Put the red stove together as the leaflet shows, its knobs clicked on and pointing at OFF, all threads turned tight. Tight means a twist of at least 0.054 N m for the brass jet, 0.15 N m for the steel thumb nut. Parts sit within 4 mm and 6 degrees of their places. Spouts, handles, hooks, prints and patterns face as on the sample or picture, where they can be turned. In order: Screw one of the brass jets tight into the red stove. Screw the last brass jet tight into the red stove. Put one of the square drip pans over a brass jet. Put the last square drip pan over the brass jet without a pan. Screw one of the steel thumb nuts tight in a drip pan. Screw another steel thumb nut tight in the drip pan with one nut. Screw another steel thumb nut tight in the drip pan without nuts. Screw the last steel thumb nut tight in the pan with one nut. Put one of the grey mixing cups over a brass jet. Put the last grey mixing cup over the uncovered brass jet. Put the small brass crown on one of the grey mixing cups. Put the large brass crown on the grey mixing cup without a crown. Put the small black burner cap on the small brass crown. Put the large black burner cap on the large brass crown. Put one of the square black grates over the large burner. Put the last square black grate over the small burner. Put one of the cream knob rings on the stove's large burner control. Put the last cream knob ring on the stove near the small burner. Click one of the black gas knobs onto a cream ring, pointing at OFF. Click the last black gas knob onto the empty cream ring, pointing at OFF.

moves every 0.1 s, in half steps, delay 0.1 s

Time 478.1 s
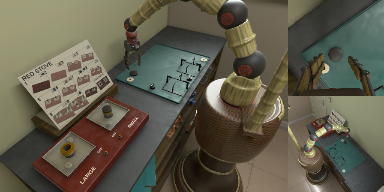C543 R476684532499600500589501546073e546554479

R500498496
R499498494
R499496494
R500496496
hold
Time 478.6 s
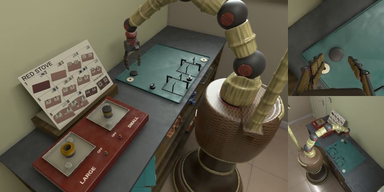C543 R476684531499600500589501546073e545554478

hold
R503510498
R503526498
R502540496
R501544497
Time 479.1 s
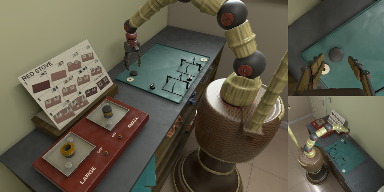C543 R476687531499600500589501546073e545555479

R501540497
R502530499
R503520498
R502510496
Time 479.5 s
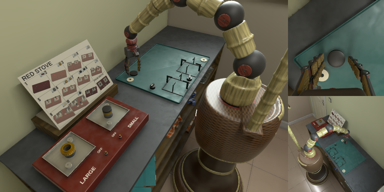C543 R476696531499600500589501546073e542561481

R502502496
R501498497
R501498497500500500478
hold
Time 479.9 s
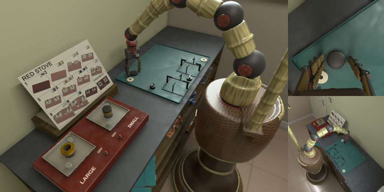C543 R476698531499600500589501546073e542562481

hold
hold
hold
hold
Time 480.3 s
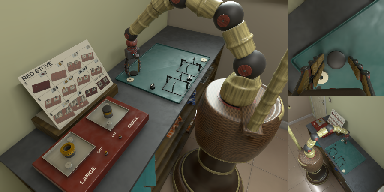C543 R476698531499600500589501546072e542562481

R502496499
hold
hold
hold
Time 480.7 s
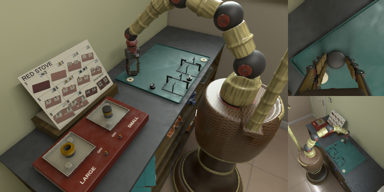C543 R476698531499600500589501546057e542562481

R501496497500500500492
hold
hold
hold
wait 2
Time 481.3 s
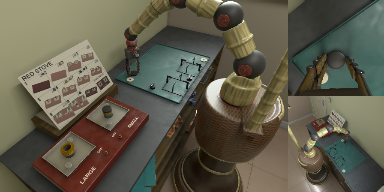C543 R476698531499600500589501546056e541562481

hold
R503480498
R503464493
R503444477
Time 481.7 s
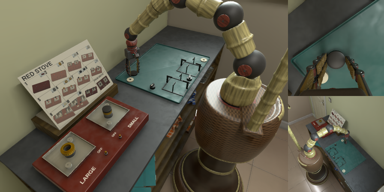C543 R476698531499600500589501546056e542561481

R503434454
R503434419
R504440386
R501450369
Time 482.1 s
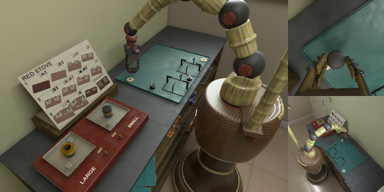C543 R476686522499600500589501546056e546551474

R499458366
R495464366
R489462367
R484462368
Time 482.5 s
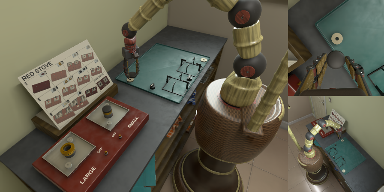C543 R476677494499600501589501546056e550540458

R482462369
R478462369
R475460371
R468460372
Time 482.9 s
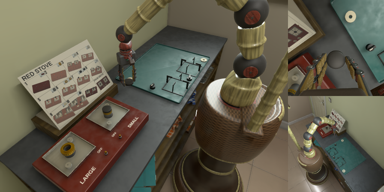C543 R472669466499600501589500546056e552534443

R464462373
R458466374
R453472374
R450480376
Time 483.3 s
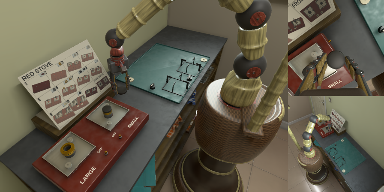C543 R464662439499600501589500546056e551532431

R445484377
R439490378
R436494380
R432496382
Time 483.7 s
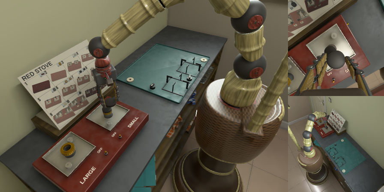C543 R453659412500600500589500546056e544536420

R429498384
R424500387
R421500391
R422502400
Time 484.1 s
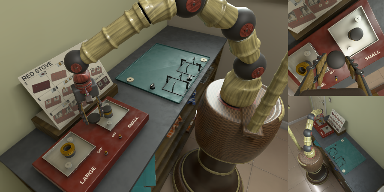C543 R438659387500600500589500546056e532547409

R425504409
R435512422
R446516437
R462522455
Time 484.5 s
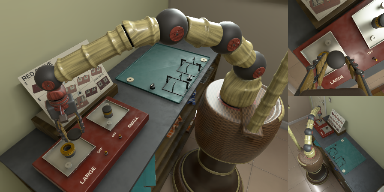C543 R422661367500600500589500546056e520565398

R475524473
R488522488
R498514497
hold
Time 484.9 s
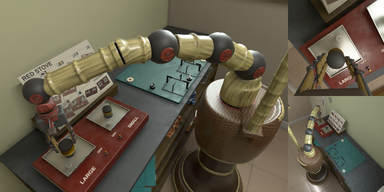C543 R415667360500600500589500546056e514578394

hold
hold
hold
hold
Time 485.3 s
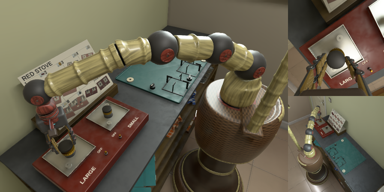C543 R415668360500600499589501546056e514578394

hold
R505494504
R509494507
hold
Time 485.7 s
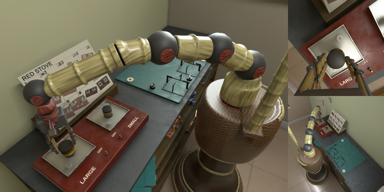C543 R415668360500600499589501546056e514578394

hold
hold
R503500501
R504502502
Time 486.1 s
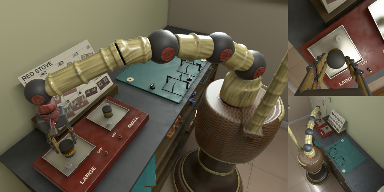C543 R415668361500600499589501546056e515577394

R504504502
R504506502
R505508501
R505508501
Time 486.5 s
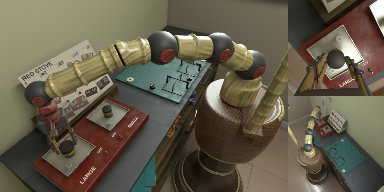C543 R415670361500600499589501546056e514578394

R504504502
R504502502
R504500502
hold
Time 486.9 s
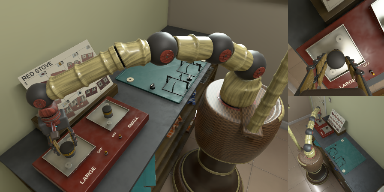C543 R415672361499600499589501546056e514579394

hold
R505498501500500500512
hold
hold
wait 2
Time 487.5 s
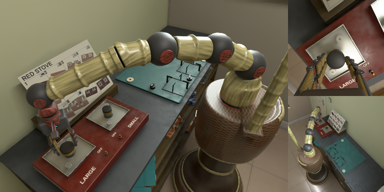C543 R415672361500600499589501546058e514579394

hold
hold
R504496502
hold
hold
